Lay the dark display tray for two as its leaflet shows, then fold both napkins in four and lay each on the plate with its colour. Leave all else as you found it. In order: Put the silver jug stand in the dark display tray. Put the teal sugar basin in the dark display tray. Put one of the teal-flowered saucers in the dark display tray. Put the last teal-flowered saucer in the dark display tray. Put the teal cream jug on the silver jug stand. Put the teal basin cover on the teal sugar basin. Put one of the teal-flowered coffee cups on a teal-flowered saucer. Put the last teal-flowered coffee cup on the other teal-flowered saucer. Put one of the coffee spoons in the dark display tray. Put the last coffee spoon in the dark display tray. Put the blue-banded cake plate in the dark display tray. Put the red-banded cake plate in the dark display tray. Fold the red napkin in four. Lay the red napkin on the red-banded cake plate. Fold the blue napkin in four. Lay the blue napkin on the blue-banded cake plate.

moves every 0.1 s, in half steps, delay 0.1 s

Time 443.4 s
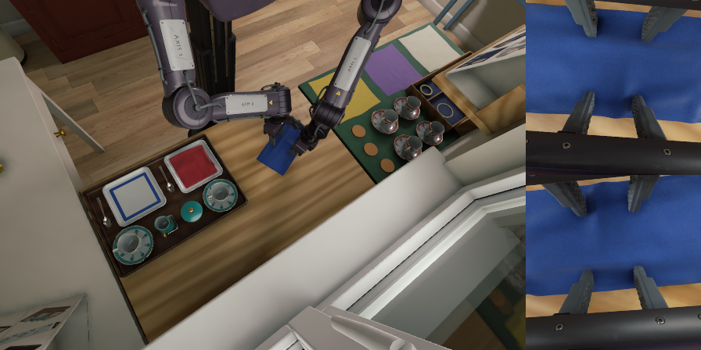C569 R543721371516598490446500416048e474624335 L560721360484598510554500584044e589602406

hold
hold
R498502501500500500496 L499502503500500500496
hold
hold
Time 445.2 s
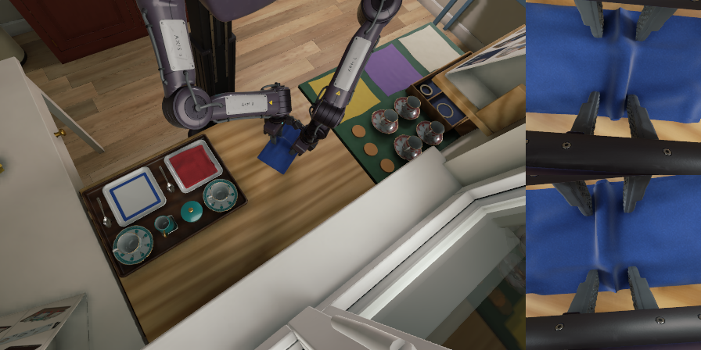C569 R543721371516598490446500416035e474625335 L560721360484598510555500584030e589602407

R498502501500500500496 L499502503500500500497
L500502504500500500505
hold
hold
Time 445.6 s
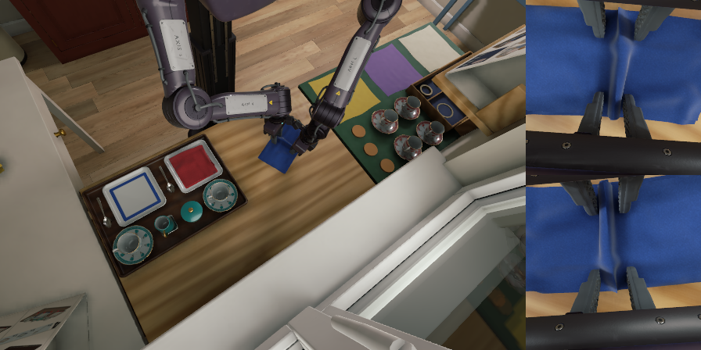C569 R543721371516598490446500416031e474624335 L560721360484598510555500584023e589602407

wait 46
R498502501500502500495 L499502503500498500497
hold
R498502501500500500500 L500502504500500500497
hold
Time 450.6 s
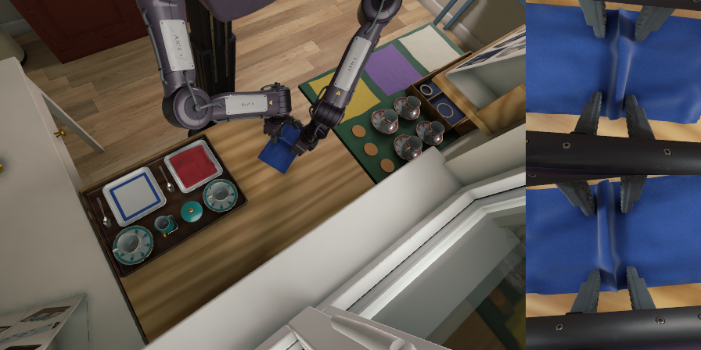C569 R543721371516598490446500416031e474625335 L560721360484598510554500584028e589602407

L499502503500500500497
hold
hold
L499502503501500502509
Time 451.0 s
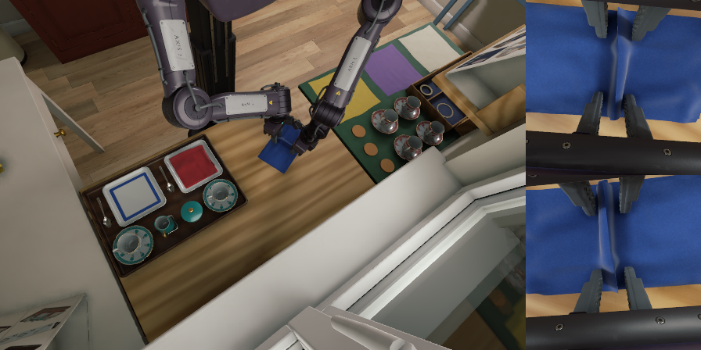C569 R543721371516598490446500416026e474625335 L560721360484598510554500584022e589602407

R498502501500500500496 L499502503501500502497
L499502503500500500500
hold
L499502503500500500496
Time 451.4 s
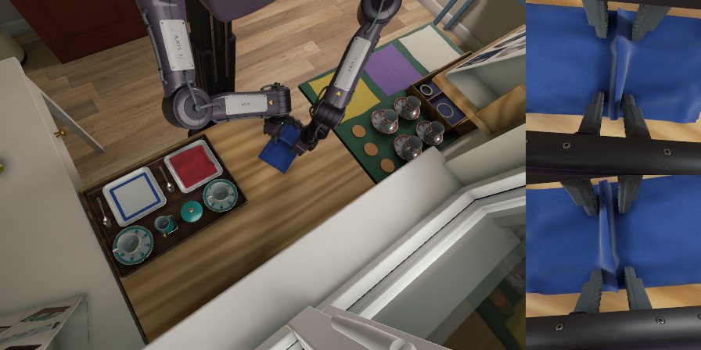C569 R543721371516598490446500416024e474625335 L560721360484598510555500584024e589603407

R498502501500500500497 L499502503500500500497
hold
R498502501500500500497 L500502504500500500497
hold
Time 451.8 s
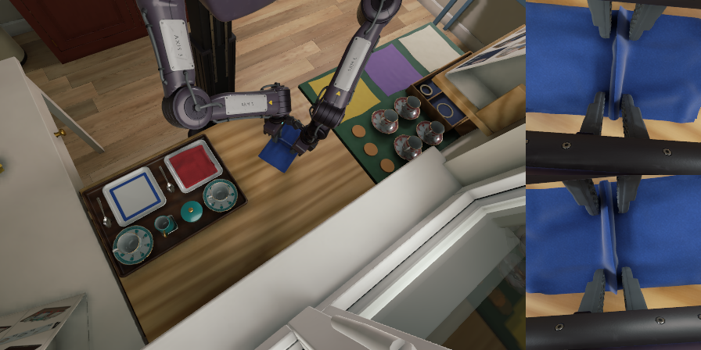C569 R543721371516598490446500416017e474625335 L560721360484598510555500584021e589603406

hold
hold
hold
hold
R498502501500500500496 L499502503500500500496
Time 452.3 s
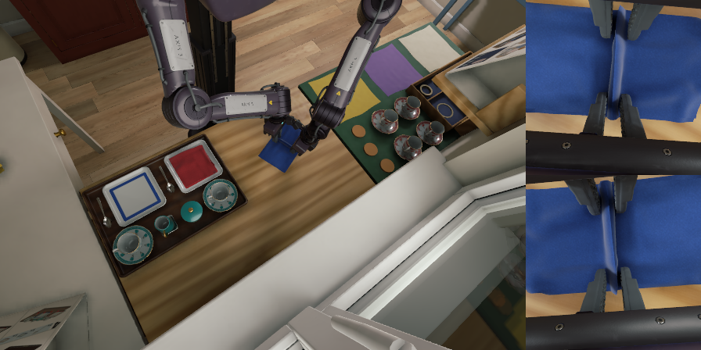C569 R543721371517598490446500416017e474624335 L560721360484598510555500584016e589603407

hold
hold
hold
hold
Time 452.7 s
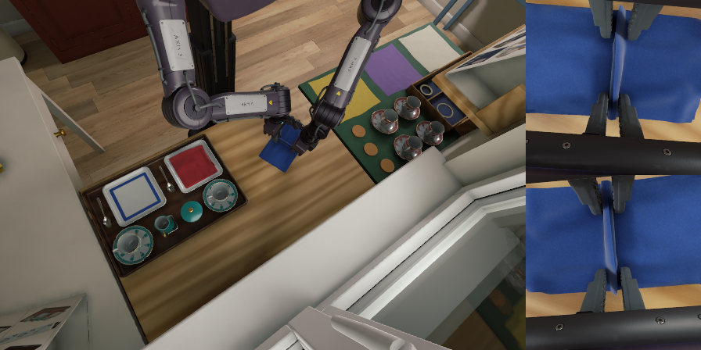C569 R543721371517598490446500416017e474624335 L560721360484598510555500584012e589603407

hold
R498502501500502500496 L499502503500500500497
L499502503500500500506
hold
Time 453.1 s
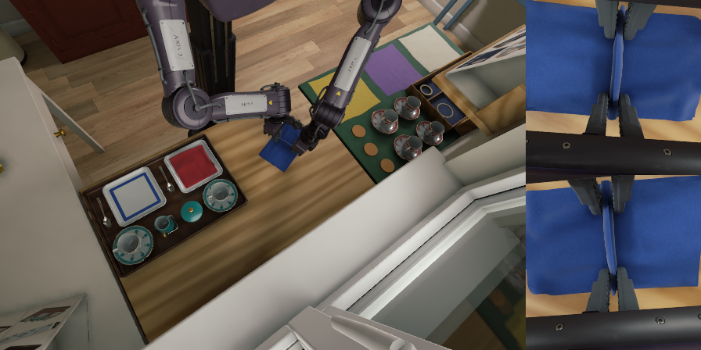C569 R543721371517598490446500416008e474625335 L560721360484598510555500584012e589603407

hold
hold
hold
R498502501500500500497 L499502503500500500504
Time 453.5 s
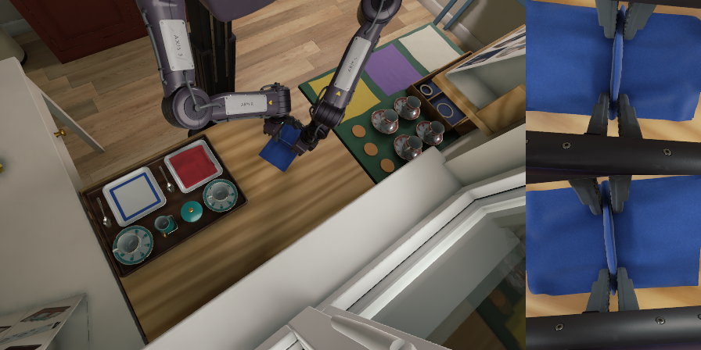C569 R543721371517598490446500416008e474625335 L560721360484598510555500584010e589603407

hold
hold
hold
L499502503500500500490
